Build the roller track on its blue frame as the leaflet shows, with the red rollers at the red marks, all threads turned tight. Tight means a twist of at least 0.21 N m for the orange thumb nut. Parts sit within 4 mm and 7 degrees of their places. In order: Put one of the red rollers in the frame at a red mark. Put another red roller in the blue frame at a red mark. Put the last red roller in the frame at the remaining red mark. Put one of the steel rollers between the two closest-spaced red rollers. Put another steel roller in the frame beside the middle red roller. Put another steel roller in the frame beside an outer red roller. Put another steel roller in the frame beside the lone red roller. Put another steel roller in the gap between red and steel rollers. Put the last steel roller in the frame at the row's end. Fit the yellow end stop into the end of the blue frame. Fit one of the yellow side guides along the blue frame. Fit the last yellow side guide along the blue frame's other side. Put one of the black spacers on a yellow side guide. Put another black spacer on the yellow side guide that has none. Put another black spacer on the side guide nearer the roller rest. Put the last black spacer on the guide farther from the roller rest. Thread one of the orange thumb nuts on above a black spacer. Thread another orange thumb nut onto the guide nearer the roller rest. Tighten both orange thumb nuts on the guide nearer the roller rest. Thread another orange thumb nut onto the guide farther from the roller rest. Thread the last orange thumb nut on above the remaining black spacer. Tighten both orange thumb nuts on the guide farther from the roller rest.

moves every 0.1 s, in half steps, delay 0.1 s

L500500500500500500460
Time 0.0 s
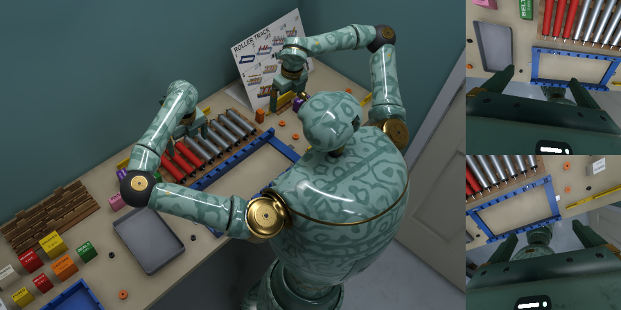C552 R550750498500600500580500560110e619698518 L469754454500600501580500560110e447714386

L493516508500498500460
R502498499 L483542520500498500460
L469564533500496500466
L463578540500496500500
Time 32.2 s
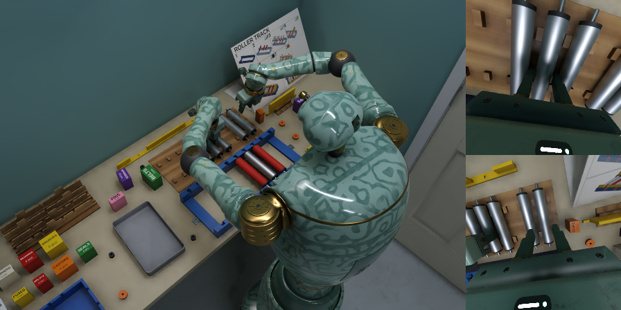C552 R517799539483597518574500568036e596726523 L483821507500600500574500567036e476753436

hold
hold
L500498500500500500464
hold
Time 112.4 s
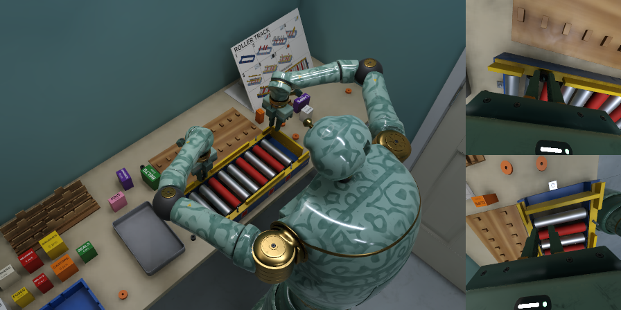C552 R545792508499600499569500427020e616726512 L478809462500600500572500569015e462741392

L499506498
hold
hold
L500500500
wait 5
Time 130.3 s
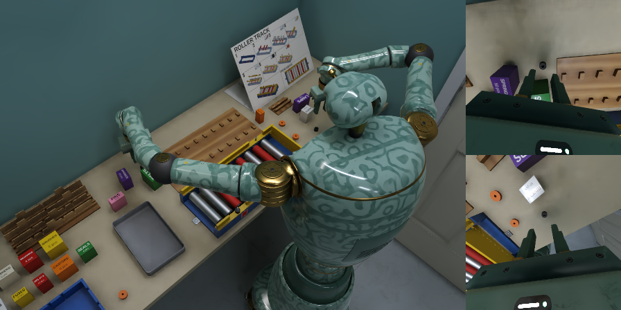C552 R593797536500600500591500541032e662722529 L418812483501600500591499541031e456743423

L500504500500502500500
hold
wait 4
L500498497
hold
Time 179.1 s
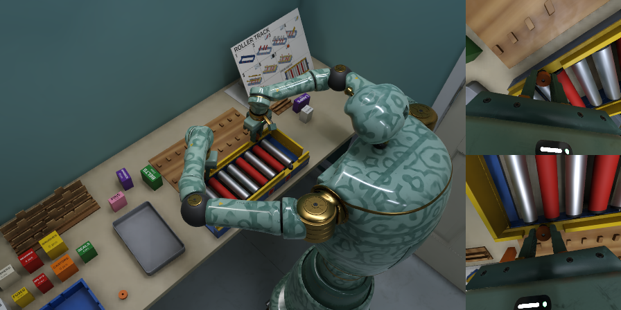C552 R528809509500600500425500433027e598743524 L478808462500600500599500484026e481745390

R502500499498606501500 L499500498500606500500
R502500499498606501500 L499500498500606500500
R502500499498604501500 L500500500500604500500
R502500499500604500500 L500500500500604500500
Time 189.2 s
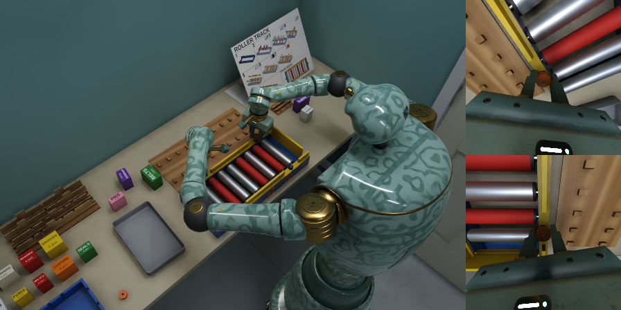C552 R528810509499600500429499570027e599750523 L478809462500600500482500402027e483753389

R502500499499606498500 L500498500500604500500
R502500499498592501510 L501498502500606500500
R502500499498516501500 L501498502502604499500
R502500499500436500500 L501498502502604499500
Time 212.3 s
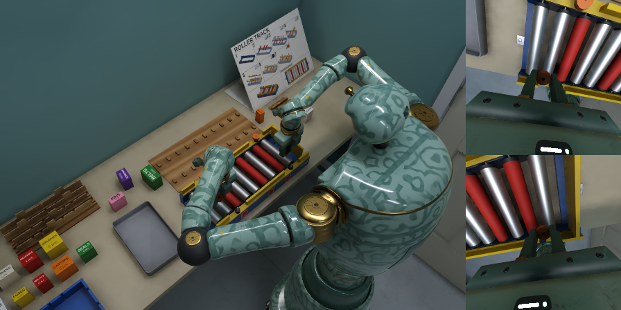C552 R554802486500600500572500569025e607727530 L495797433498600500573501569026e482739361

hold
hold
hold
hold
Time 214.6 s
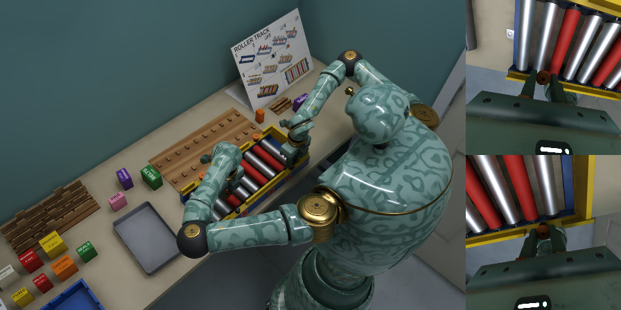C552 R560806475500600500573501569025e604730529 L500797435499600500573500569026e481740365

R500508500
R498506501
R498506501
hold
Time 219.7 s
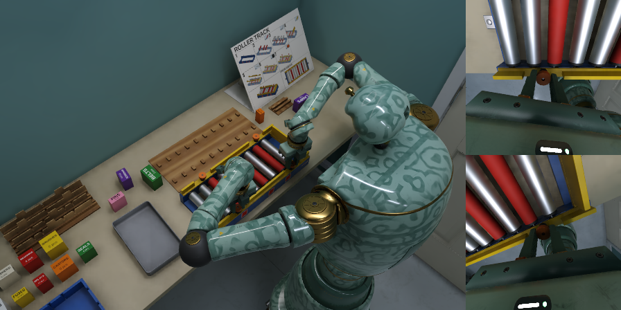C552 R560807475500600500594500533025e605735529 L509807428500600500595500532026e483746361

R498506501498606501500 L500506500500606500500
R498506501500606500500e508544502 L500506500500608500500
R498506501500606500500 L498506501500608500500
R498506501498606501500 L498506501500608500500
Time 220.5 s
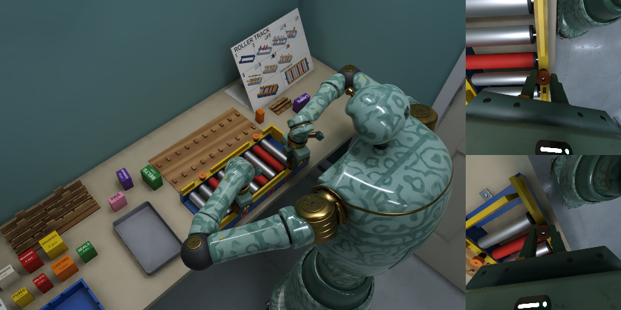C552 R560808475499600500540500408025e608748529 L510807428499600500538501407026e483749361

R498506501498606501500 L498506501499608498500
R498506501498606501500 L498506501500608500500
R498506501498606501500e504520495 L498506501500606500500
R498506501498606501500e502506499 L498506501500606500500
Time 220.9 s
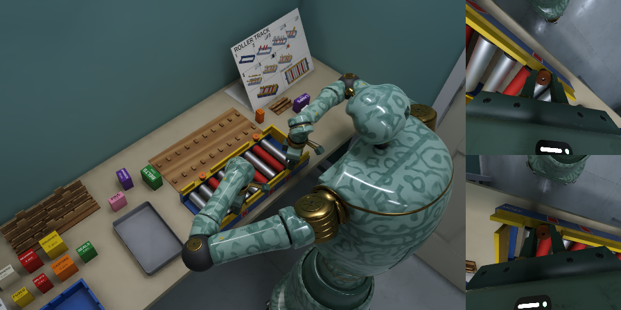C552 R560808475499600500462500408025e610756528 L510807428500600500458500409026e484750361

R498506501498606501500e500504500 L498506501500608500500
R498506501497606499500e500504500 L498506501500606500500
R498506501497606499500e503502501 L498506501499606498500
R498506501498606501500e502504499 L499506503499608498500
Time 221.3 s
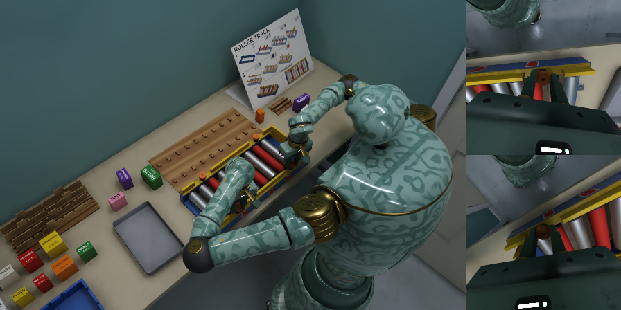C552 R560808475499600500407499463025e610757528 L509807428499600500406499467026e484753360

R498506501500604500500e501506497 L499506503500606500500
R498506501500604500500e501506497 L499506503500592500511
R498506501498606501500 L499506503500518500500
R498506501498592501512 L499506503502436499500
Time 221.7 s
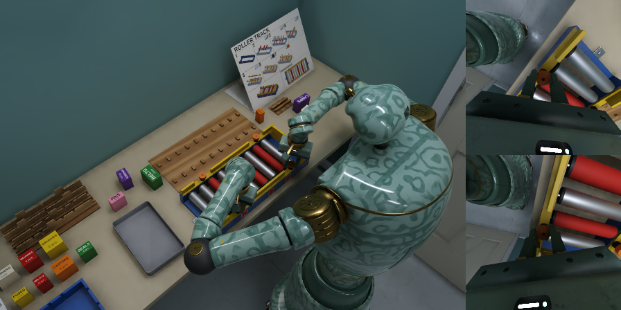C552 R560808475499600500409499541025e610757527 L509807428499600500409499542034e485755360

R498506501500518500500 L500500500502400499500
R500504500500438500500 L500498500500394500500
R499498498500402500500 L502498499500396500500
R502498499500396500500 L500498500501396502500
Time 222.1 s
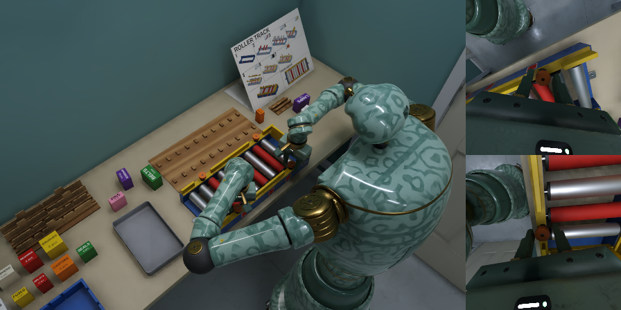C552 R560809476499600500416499554037e610758527 L509808428500600500402500481037e484753360

R502500499500396500500 L500500500500394500500
R500500500500398500500 L502500499500394500500
R500498500501398502500 L502500499500396500500
R500498500501396502500 L500498500501396502500
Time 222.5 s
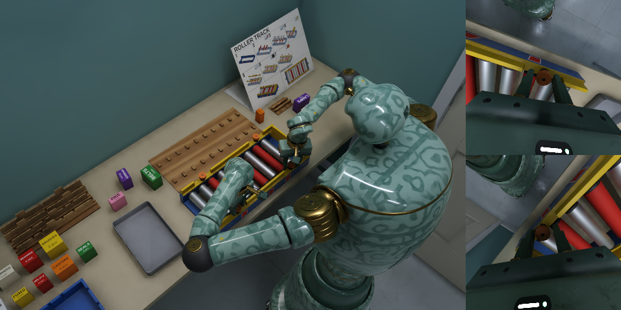C552 R560809476500600500403500478037e608750529 L509808428500600500446500416037e484751361

R502498499500396500500 L500498500500394500500
R500498500502398499500 L502500499500394500500
R500500500502398499500 L502500499500396500500
R502500499500396500500 L502500499500396500500
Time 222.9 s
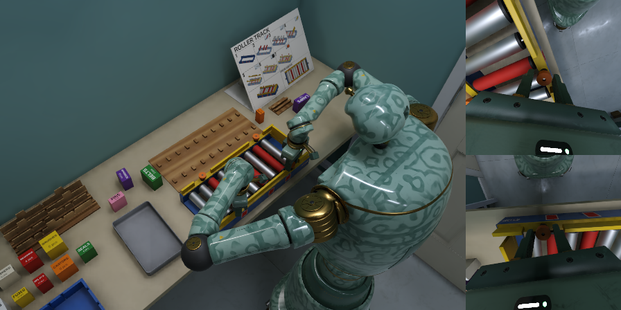C552 R560808476499600500447500415037e607742529 L509808428499600500523501403037e483749361

R502498499500396500500 L500500500500394500500
R502498499500396500500 L500498500500394500500
R500500500500398500500 L500498500500396500500
R500500500500396500500 L500500500500394500500
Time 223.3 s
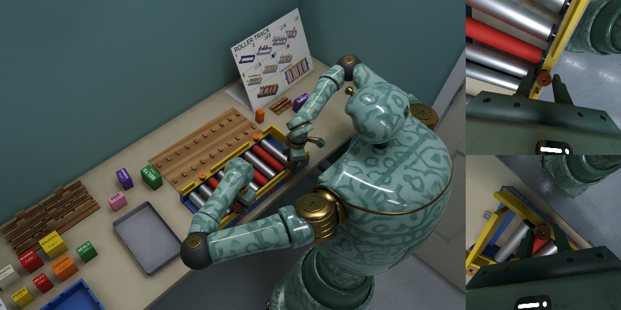C552 R560808475500600500524500403037e605734529 L509808428500600500586501449037e483748361

R500500500501396502500 L502500499498394501500
R500498500501396502500 L502498499499394503500
R502498499502396499500 L502500499501396502500
R502500499502396499500 L500500500502394499500
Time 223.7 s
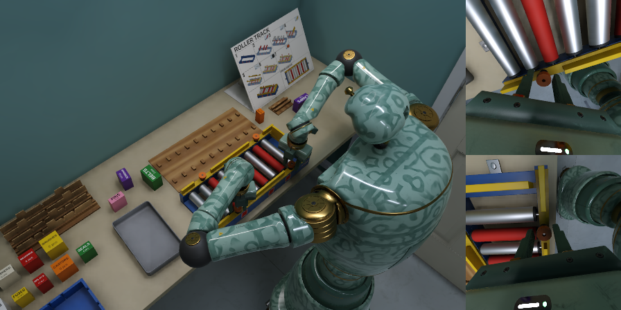C552 R560809476499600500586501449037e603728528 L509808428499600500596501526037e483746362

R500500500500398500500 L500500500500394500500
R500498500500398500500 L500498500500410500485
R502498499502396499500 L502498499500484500500
R502500499502410499485 L502500499500564500500
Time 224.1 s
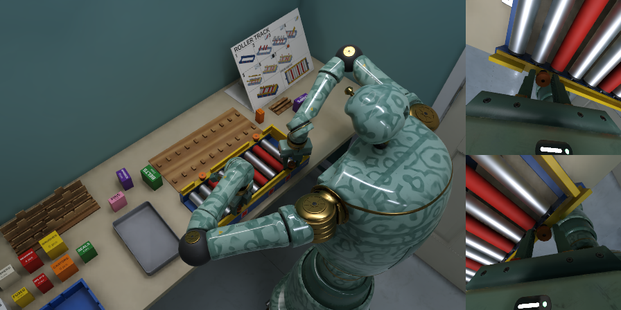C552 R559808476499600500597501525037e602722526 L509808428499600500551500586027e482744362

R500500500500484500500 L502500499500600500500
R500500500498562501500 L502500499500606500493
R500500500498598501500 L501500497499606498504
R499500498500606500500 L501500497499606498500
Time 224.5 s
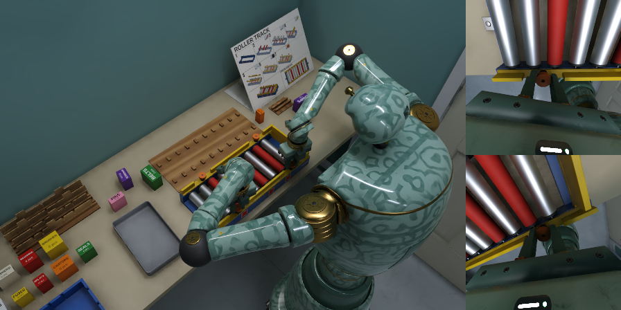C552 R560809476499600500595501530027e602722526 L509808429499600500595501530027e483746362

R499500498500606500494 L499500498499606498500
R499500498498604501500 L499500498500606500500
R497500499498604501500 L499500498500606500500
R497500499498604501500 L498500497500606500500
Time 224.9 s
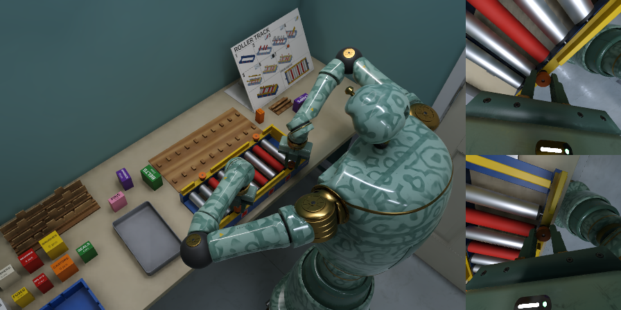C552 R560809476500600500588500452027e603728528 L510808429499600500588501452027e483748361

R497500499498604501500 L496500498500606500500
R497500499498604501500 L496500498498606501500
R496498500498604501500 L497500499498604501500
R496498500498604501500 L496500500498606501500
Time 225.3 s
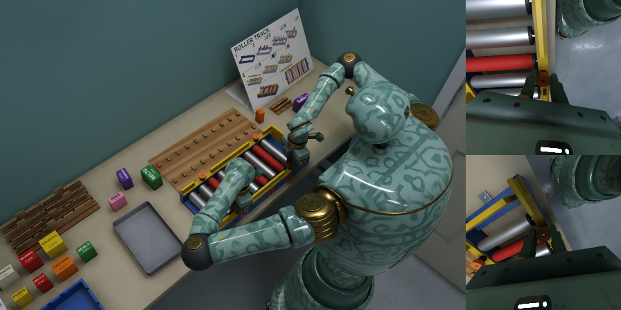C552 R560809475500600500537500407027e605733529 L510808428500600501536501407027e483749361

R496498500498604501500 L496500500500604500500
R496498500500604500500 L496500500500604500500
R496498500501604502500 L496500500498606501500
R497500502499604503500 L497500502498606501500
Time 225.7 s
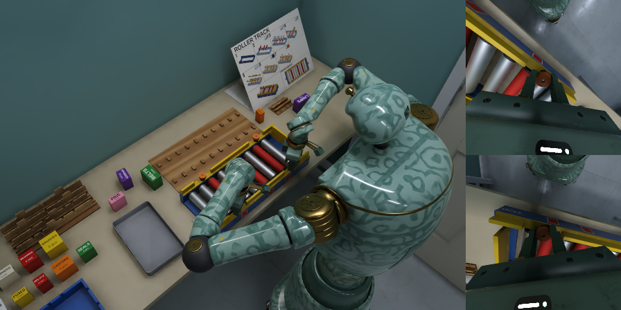C552 R560809475500600500460500409027e606740529 L510808428500600500458500409027e484751360

R497500502498604501500 L497500502500606500500
R497500502498604501500 L498500504500606500500
R497500502499604503500 L498500504500604500500
R497500502498604501500 L498500504500604500500
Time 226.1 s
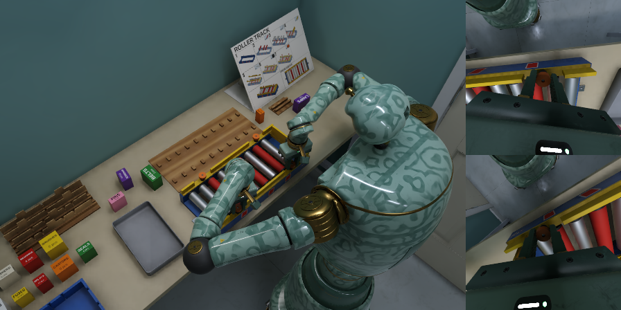C552 R560809475500600500403500474027e608749529 L509808428499600500403499478027e485753360

R497500502498604501500 L498500504500606500500
R498500504500604500500 L500500504500590500510
R498500504500604500500 L500500504500516500500
R499500503498590501510 L499500503500438500500
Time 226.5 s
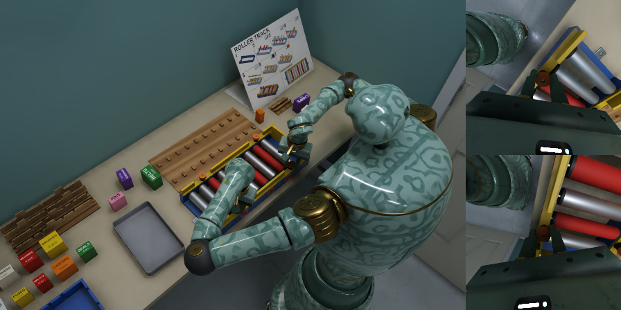C552 R560809475500600500409500542027e610756528 L509808428499600500409499542035e485755360

R499500503501516502500 L500500500500400500500
R500500500500436500500 L500498500500394500500
R499498498500402500500 L500498500501394502500
R502498499500396500500 L500500500501394502500
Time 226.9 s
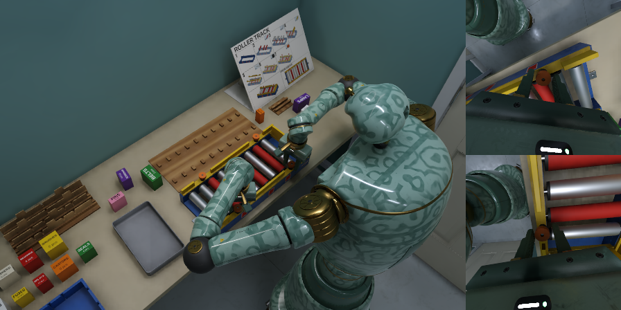C552 R560809476499600500416500554037e610757528 L509808429500600500402500482037e484753361

R502498499502396499500 L502500499501394502500
R500500500503396501500 L502498499500394500500
R500500500501396502500 L500498500500394500500
R502498499500402500500 L500500500501402502500
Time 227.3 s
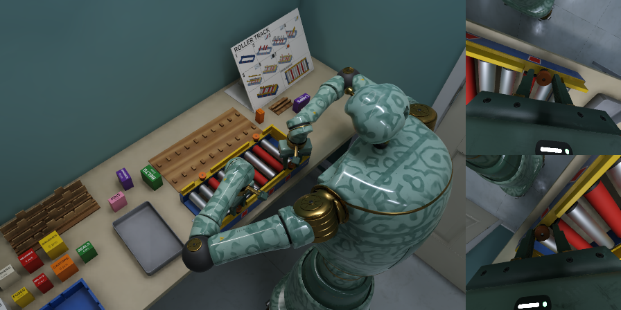C552 R559809476499600500402500478037e608748529 L509808428499600500445500416037e484751361

R502498499500440500500 L502500499501440502500
R500498500500480500500 L502498499500480500500
L500498500
L500500500500500500500
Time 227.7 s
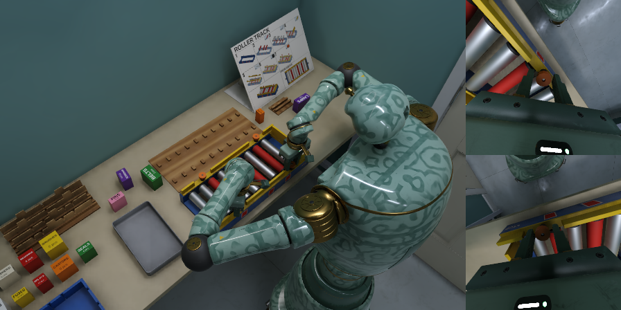C552 R559809475499600500423499436037e607744529 L509808428499600500490500401037e484750361

R502500499500508500485 L502500499500508500485
R502500499500546500500 L502498499500544500500
R502500499498588501500 L500498500500584500500
R499500498498606501500 L501498502499602498500
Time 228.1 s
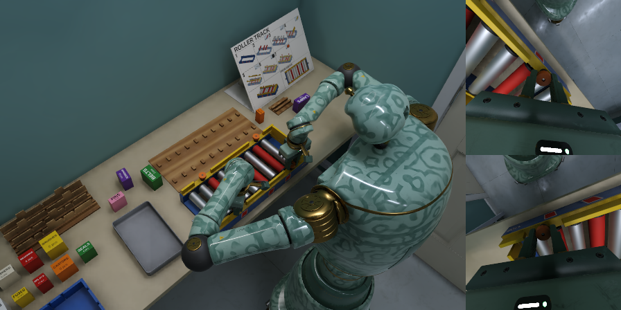C552 R560809476500600500414500448027e607745529 L509808428499600500475500403025e484750361

R499500498498610501500 L500498500499606498500
R499500498498610501493 L500498500500606500495
R497500499498610501504 L500498500500604500500
R497500499498610501500 L500500500502604499500
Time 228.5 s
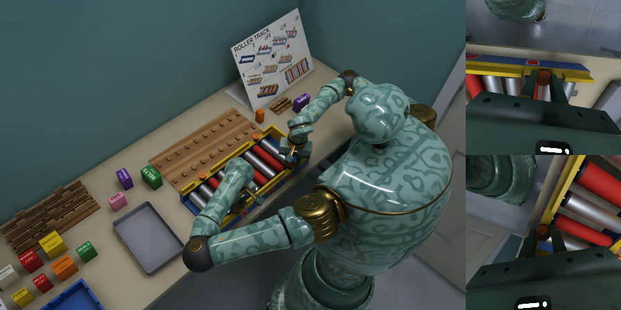C552 R560809476500600500407500536027e610755528 L509808428499600500409499458025e484753361

R497500499498594501510 L500500500500604500500
R497500499498518501500 L500500500499606498500
R497500499500438500500 L500500500499590498511
R497500499500402500500 L499500498500516500500
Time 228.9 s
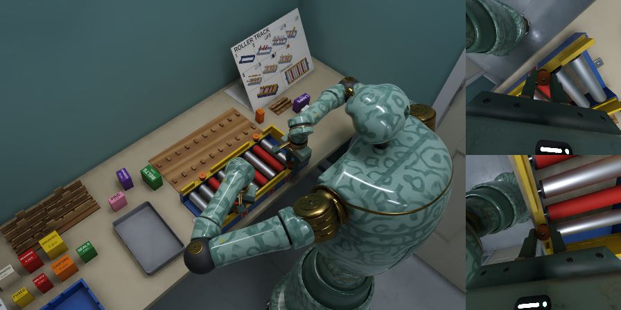C552 R560809476499600500431500572037e610759527 L509808428499600500404499527025e485754360

R499498498500396500500 L500500500500436500500
R502498499501394502500 L500498500500400500500
R502498499501394502500 L502498499501394502500
R500500500500394500500 L502500499501394502500
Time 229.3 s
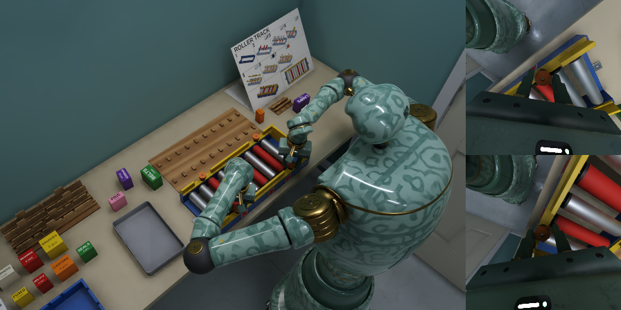C552 R560809475499600500400499503037e609751529 L509808429500600500400500501036e485754360

R500500500502394499500 L500500500500394500500
R500498500502394499500 L500498500500394500500
R502498499500396500500 L502498499501396502500
R502498499500394500500 L502498499501394502500
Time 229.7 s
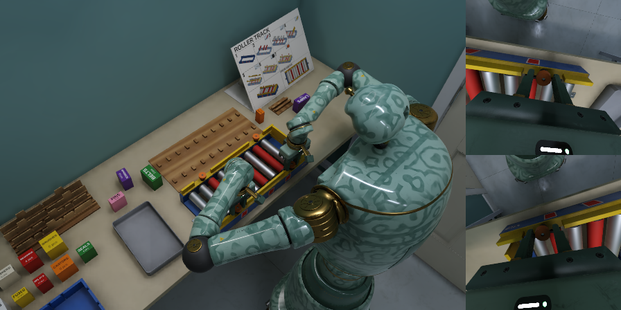C552 R559809475500600500429500429037e607742529 L509808429500600500430500428036e484752361

R502500499500394500500 L502500499500394500500
R500500500500394500500 L500500500500394500500
R500498500501394502500 L500500500500394500500
R500498500501394502500 L500498500500394500500
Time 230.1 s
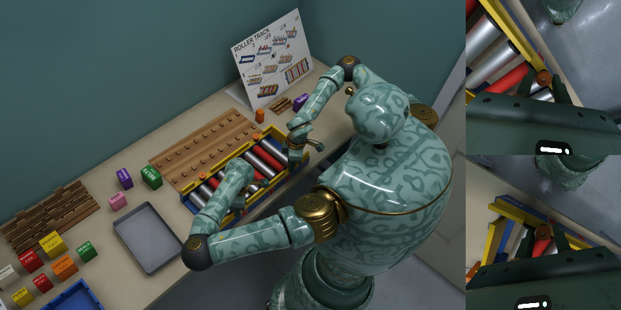C552 R560809475500600500503500400037e605735529 L509808428499600500504500400036e483750361

R502498499502394499500 L502498499500394500500
R502498499502394499500 L500498500501394502500
R500500500500394500500 L502500499501394502500
R500500500500394500500 L502498499500394500500
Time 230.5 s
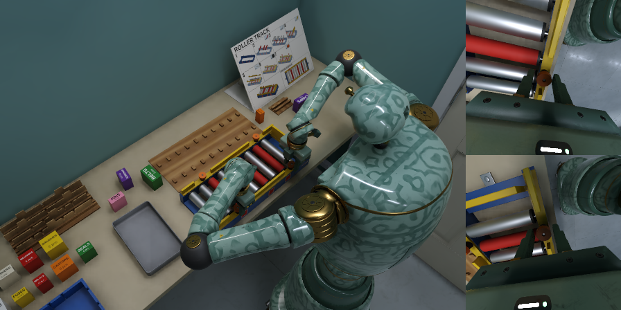C552 R560809475499600500574501433037e603728527 L509808428499600500575501434036e483748361

R501498502500394500500 L500498500500394500500
R502498499502394499500 L500500500500396500500
R502500499502410499485 L500500500500396500500
R500500500500484500500 L502500499500394500500
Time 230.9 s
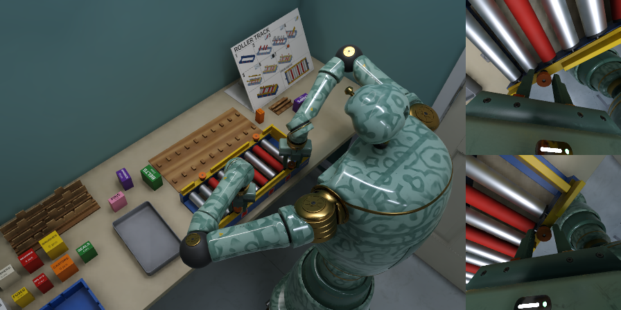C552 R560809475499600500600501508037e601722526 L509808429499600500600501508036e483746361

R498498501498564501500 L502498499501408502485
R498498501498600501500 L500498500500484500500
R498498501500608500495 L500500500500564500500
R498498501500608500500 L500500500500598500500
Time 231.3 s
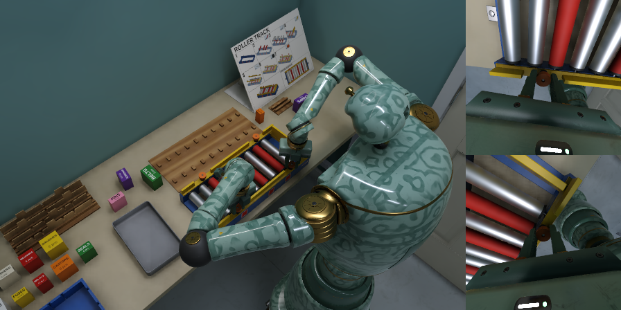C552 R560809475500600499599500483026e602724526 L509808428499600500582500557026e482745362

R497498499500610500500e511538512 L500500500499606498500
R497498499498610501500 L500500500499606498494
R497498499499610503500 L500500500500608500500
R497498499498608501500 L499500498500606500500
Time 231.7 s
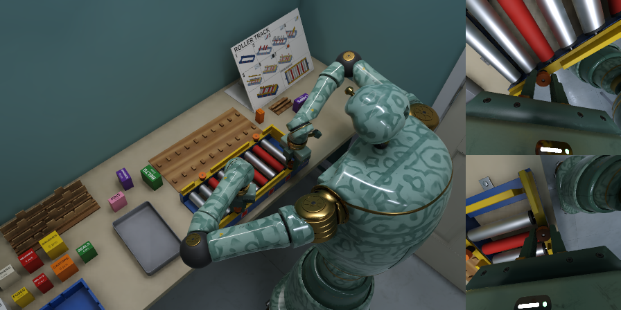C552 R560809475500600500555500416025e604731528 L509808428500600500598500483026e483747361

R497498499498608501500 L497500499500606500500
R497498502498608501500 L497500499500606500500
R497498502498608501500 L498500501500606500500
R497498502498608501500 L498500501500606500500
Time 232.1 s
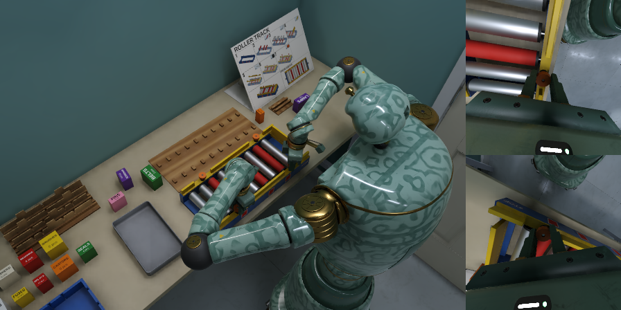C552 R560809475500600500477500403025e606738529 L510808428499600500555501417026e483749361

R497498502498608501500 L498500501500606500500
R497498502499608503500 L498500501499606498500
R497500502499608503500 L498500501499606498500
R497500502498608501500 L498500501500606500500
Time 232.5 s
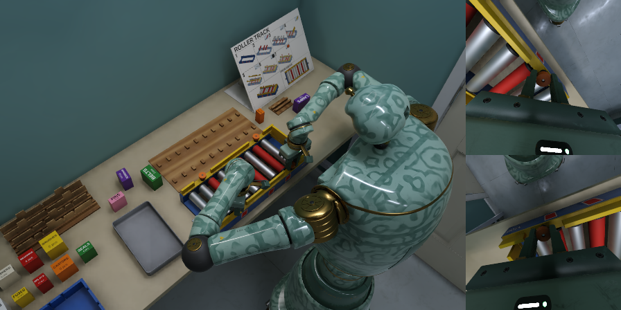C552 R560809475500600500414500449025e608746529 L510808428500600500478500402026e484751361

R497500502498606501500 L498500501500604500500
R497500502500608500500 L498500501500606500500
R498500501500608500500 L498500501500606500500
R498500501498608501500 L498500501500606500500
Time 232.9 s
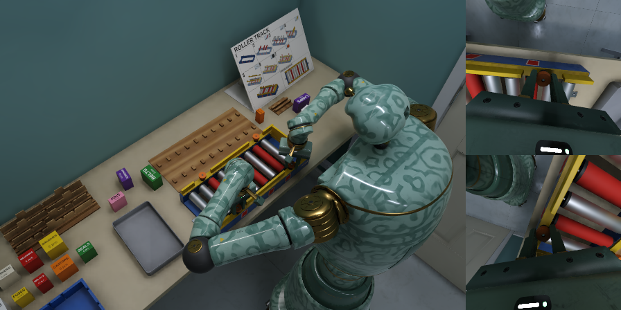C552 R560809475500600500404500528025e609754528 L509808428500600500414500448026e484752360

R498500501498592501512 L500500500500606500500
R498500501500518500500 L500500500500606500500
R500500500500438500500 L498500501500592500512
R500498500500400500500 L498500501500516500500
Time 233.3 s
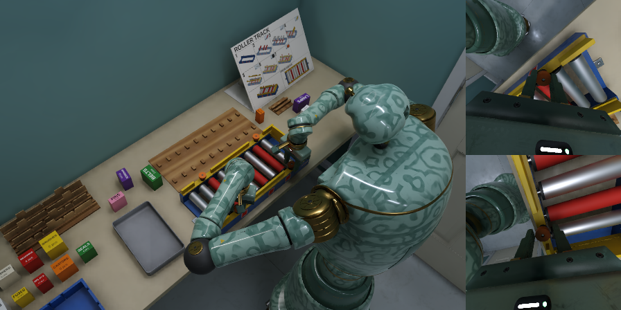C552 R560809475500600500431500572037e610759527 L509808428499600500404499527025e485755360

R500498500500394500500 L500500500500436500500
R502500499500394500500 L502500499500400500500
R502500499500394500500 L502500499500394500500
R502498499500396500500 L502498499501394502500
